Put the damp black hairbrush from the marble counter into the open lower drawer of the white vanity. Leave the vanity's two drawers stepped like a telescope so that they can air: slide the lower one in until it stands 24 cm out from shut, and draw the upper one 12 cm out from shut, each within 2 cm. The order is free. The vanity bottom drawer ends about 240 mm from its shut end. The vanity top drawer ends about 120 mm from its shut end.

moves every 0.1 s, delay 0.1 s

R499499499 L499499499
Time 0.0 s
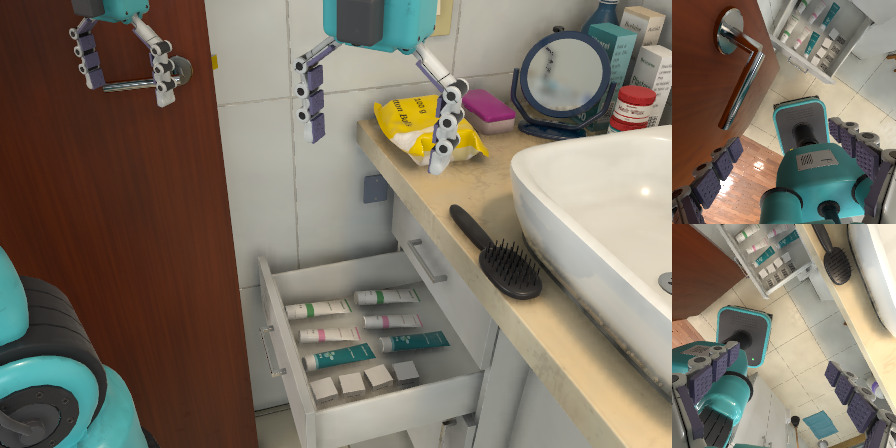C535 R508566373500600500588500452116e421499310 L428579440500600500588500452116e358496363

R499500499 L499498499
R499504499e501505500 Le500505500
R499508499e501510500 Le499510499
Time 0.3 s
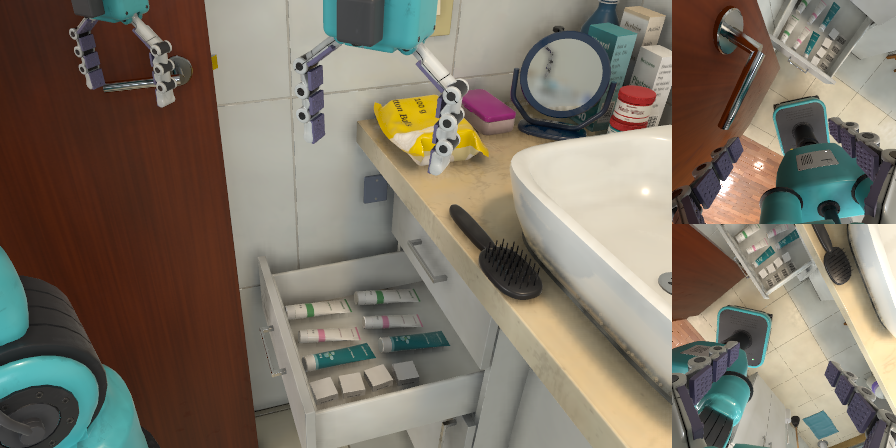C535 R508566372500600500588500452116e421499310 L428579440500600500588500452116e358496363

R499514500e501517500 Le498517498
R499518500e501521500 Le498521498
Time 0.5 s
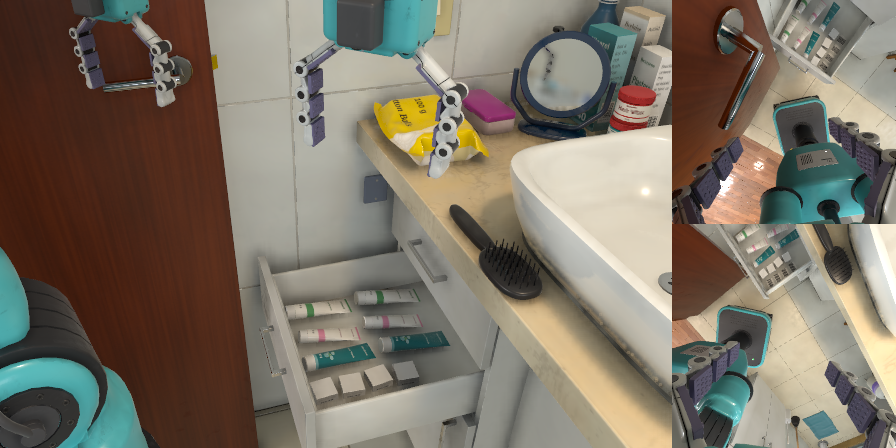C535 R508567372500600500588500452116e421500310 L428579440500600500588500452116e358497362

R499521500e501524500 Le498524498
R499522499e500524500 Le498524498
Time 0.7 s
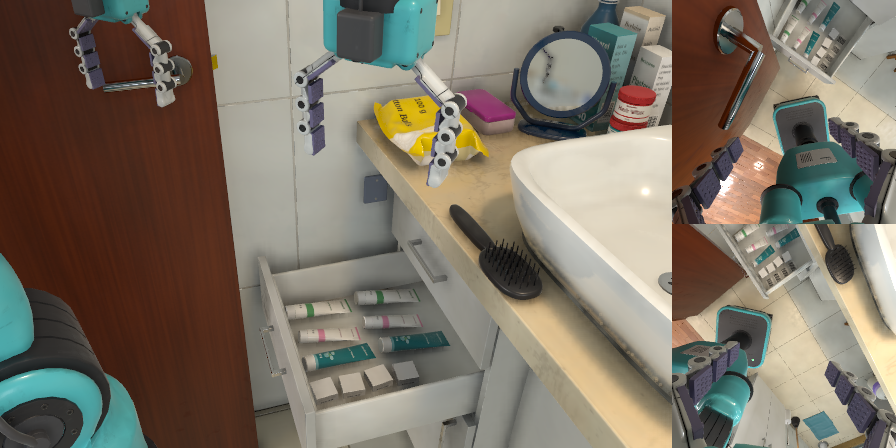C535 R508570373500600500588500452116e421503310 L428579440500600500588500452116e357500362

R499521499e500523500 Le498523498
R499518499e500519500 L499499499e499520499
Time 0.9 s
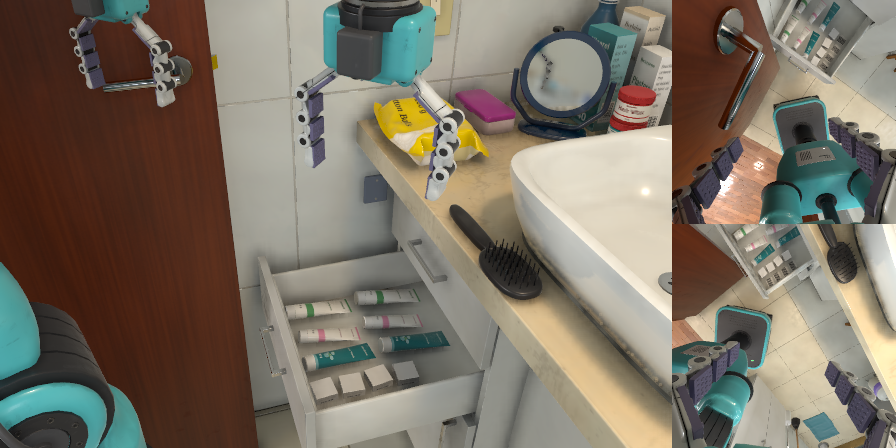C535 R508574373500600500588500452116e421507310 L429579440500600500588500452116e357504362

R499513499e500515500 Le500515499
hold
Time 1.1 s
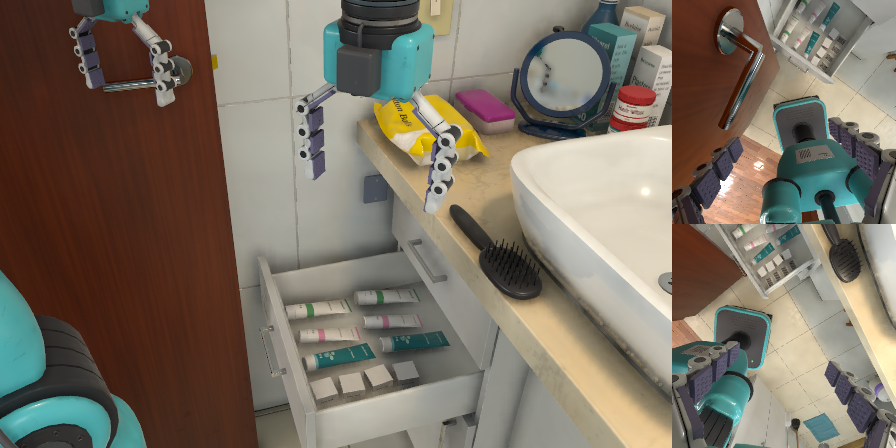C535 R508577373500600500588500452116e421510310 L428579440500600500588500452116e356507361

hold
hold
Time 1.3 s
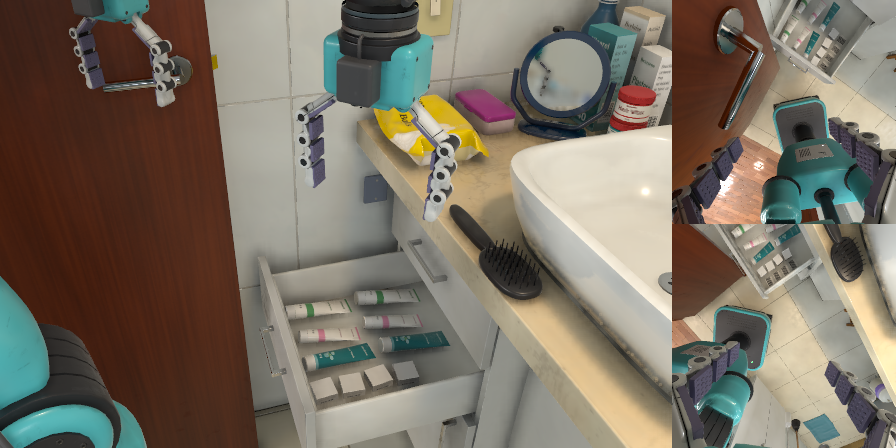C535 R508579373500600500588500452116e421512310 L428579440500600500588500452116e356509361

hold
R504502507500497500460
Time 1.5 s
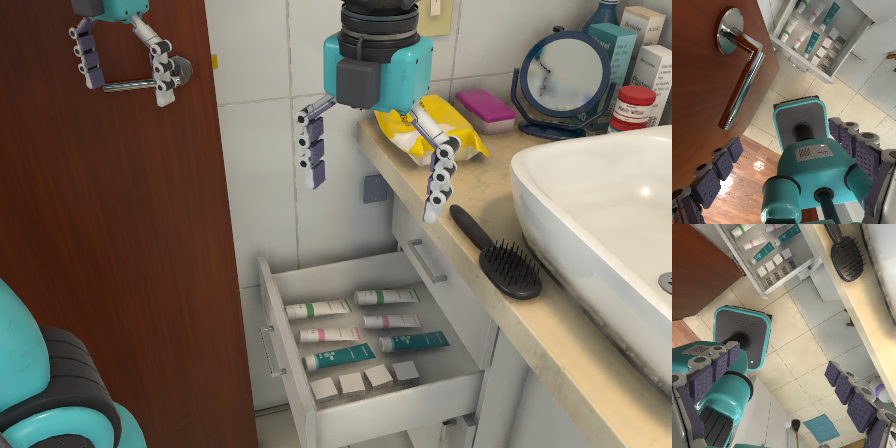C535 R508579372500600500588500452116e421512310 L428579440500600500588500452116e356510361

R509504515500493500460
R517508528500488500460
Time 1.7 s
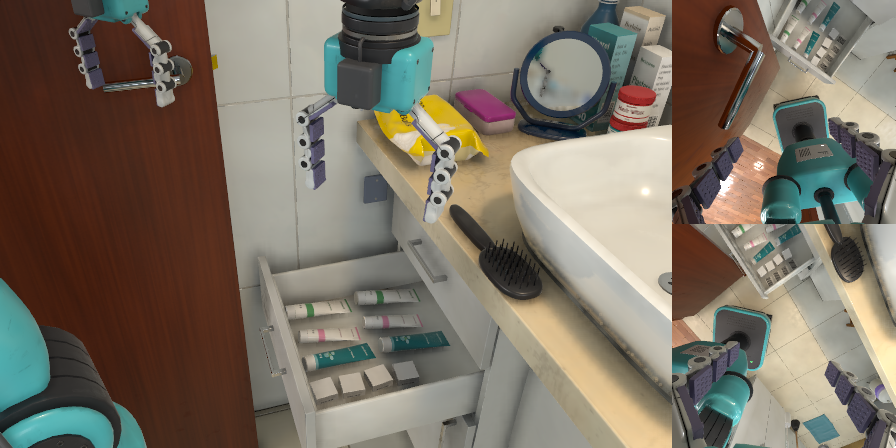C535 R508580373500600500588500453116e421512310 L428579440500600500588500452116e356510361

R524511538500483500500
R529513546501480500460
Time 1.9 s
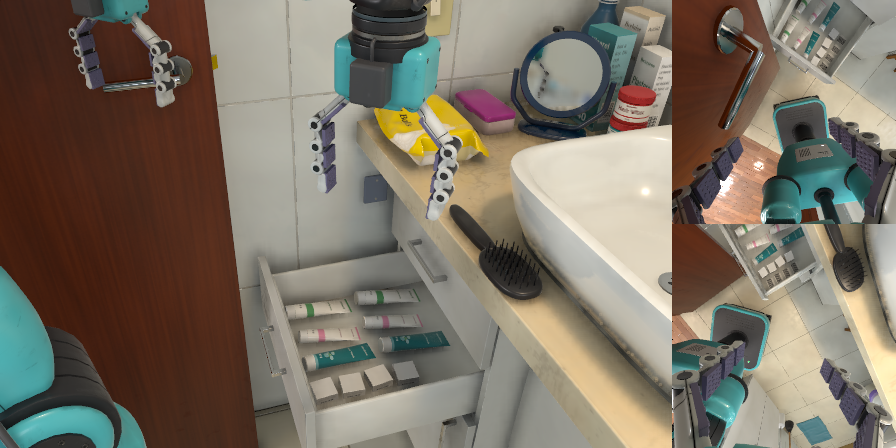C535 R511581378500600499591500459096e425511312 L428579440500600500588500452116e356510361

R532515551501477500460
R534516554501476499467
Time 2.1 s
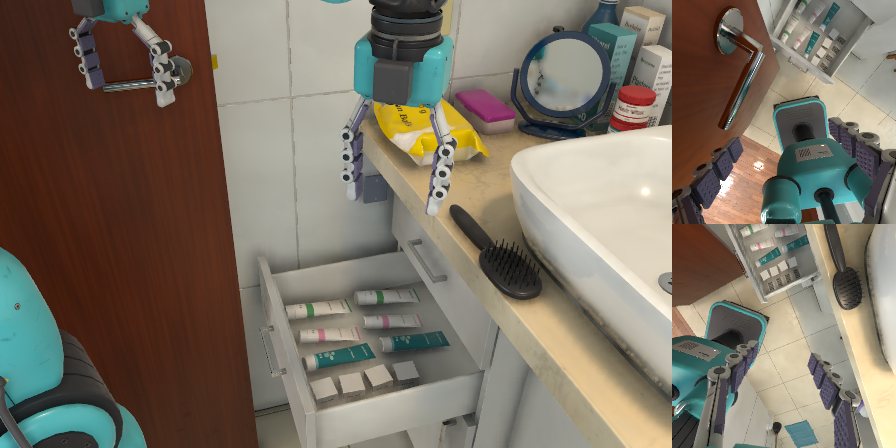C535 R516583385499600499595500469068e431510317 L429579440500600500588500452116e356510361

R535516556501475499500
R535517557501475499500
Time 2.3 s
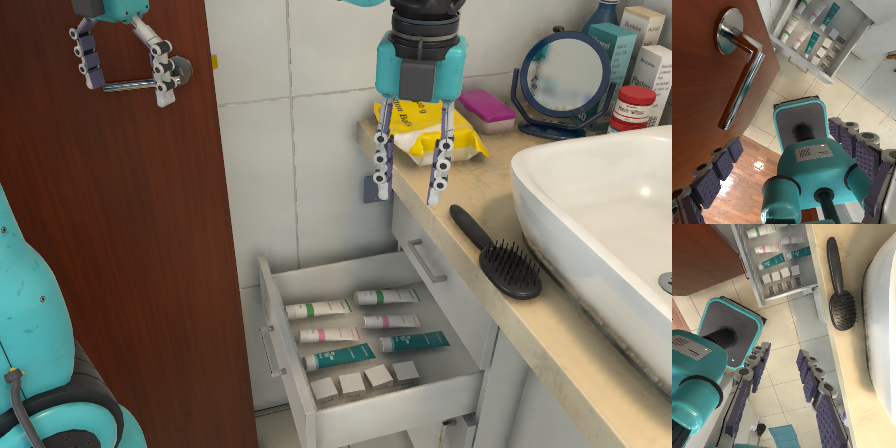C535 R521586393500600500598500482042e439509323 L429579440500600500588500452116e356510361

R536518557501475500500
R536522557501476500500
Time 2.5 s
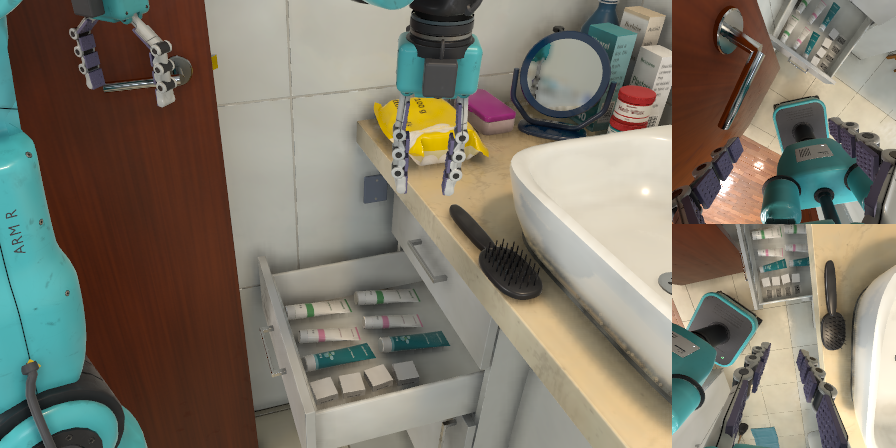C535 R527589402500600500600500495042e446510330 L429579440500600500588500452116e356510361

R536526555501477499500
R535532553501479499500
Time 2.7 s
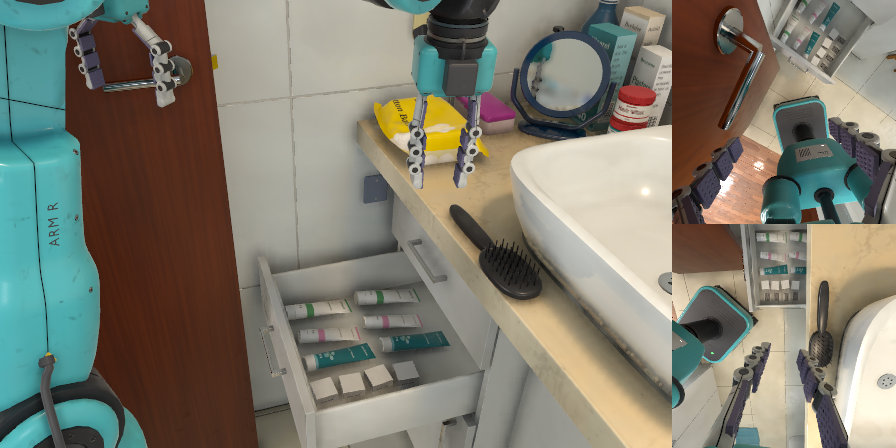C535 R533592411499600500600501508042e454512337 L429579440500600500588500452116e356510361

R533537549501482499500
R529540542500486499500
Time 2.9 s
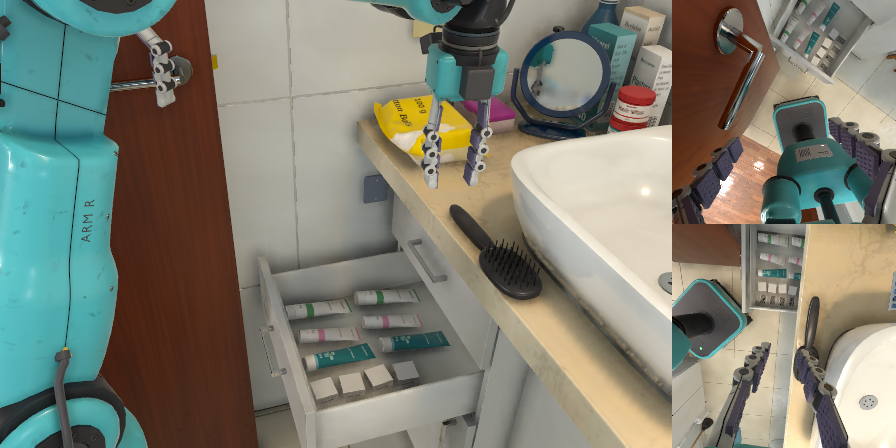C535 R538597419500600500598500519042e461515344 L429579440500600500588500452116e356510361

R525541534500491499500
R518536524
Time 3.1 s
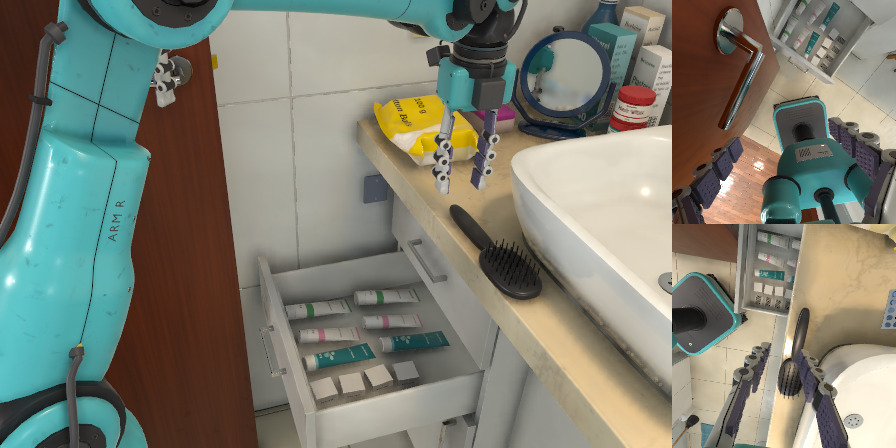C535 R543604425500600499596500527042e467519351 L429579440500600500588500452116e356510361

R512528516
R506517509501499500500
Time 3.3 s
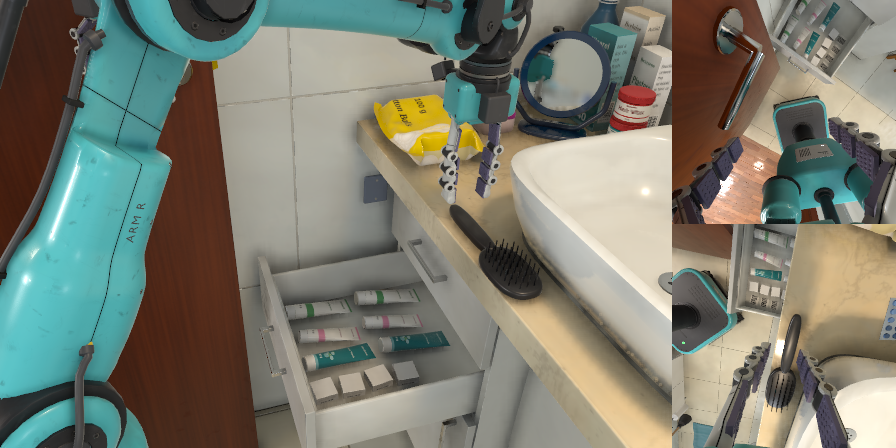C535 R546610429500600499596500529042e471523355 L429579440500600500588500452116e356510361

hold
hold
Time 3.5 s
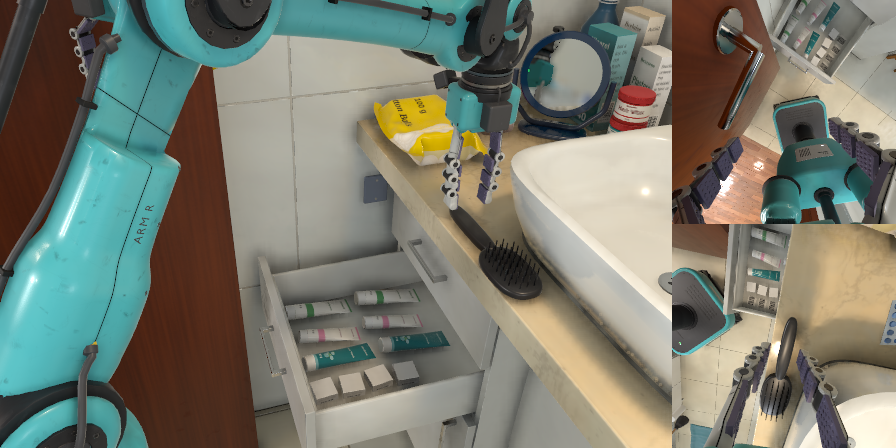C535 R547613431500600500596500530042e473524357 L429579440500600500588500452116e356510361

hold
hold
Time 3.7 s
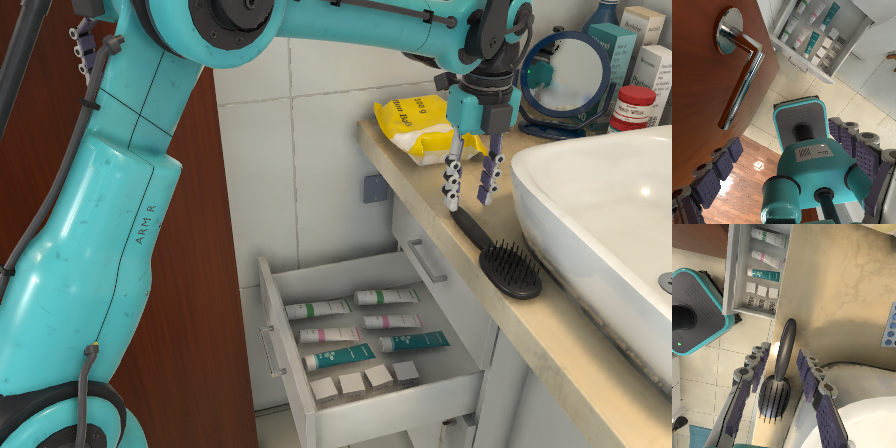C535 R547613431500600500595500530042e474525358 L429579440500600500588500452116e356510361

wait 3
R498496499
hold
hold
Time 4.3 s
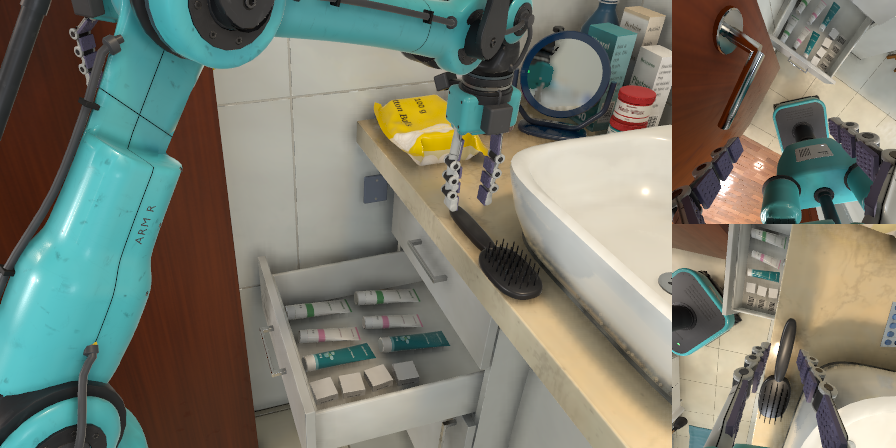C535 R547613431500600500595500530042e474525358 L429579440500600500588500452116e356510361

hold
hold
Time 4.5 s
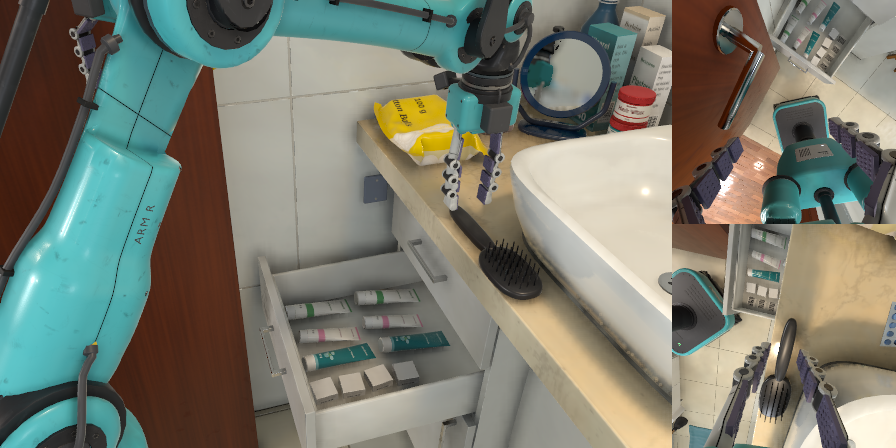C535 R547613431500600500595500530042e474525358 L429579440500600500588500452116e356510361

R500505499
R501512499
R502520499
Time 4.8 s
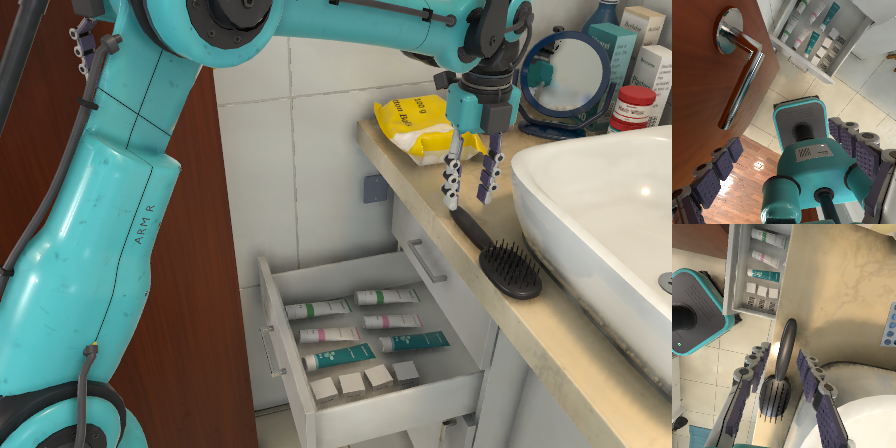C535 R547613431500600500595500530042e474525358 L429579440500600500588500452116e356510361

R502525499
R502524499
